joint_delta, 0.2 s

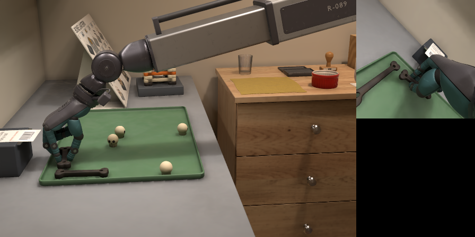R joints -31 77 244 5 -39 -8, 737 443 24, 1 1 -100, 81 58 1, 9, tips 15 35 122, 23 59 122, 6 59 123, -8 29 70, -17 30 60. Torso joints 709. Base. Camera 110 1231 431, 38 -87 -31, -92 -39 -2

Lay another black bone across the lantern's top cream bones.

R500530492497470504491t500510496i499496499m500494497r500499496l501501498 B500500500
